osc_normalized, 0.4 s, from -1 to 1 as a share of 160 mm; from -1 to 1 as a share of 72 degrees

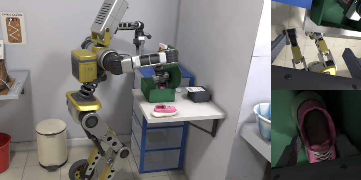R 467 -100 35, 22 -7 -97, 93 -29 23, 60. L 396 110 249, -10 -36 -93, -25 -89 38, 110. Base. Camera -587 -1498 722, 48 80 -37, 87 -49 5

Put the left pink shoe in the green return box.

[-0.020, 0.007, 0.088, 0.000, 0.000, 0.000, -0.09, 0.000, 0.000, 0.000, 0.000, 0.000, 0.000, -1.00, 0.000, 0.000, 0.000]
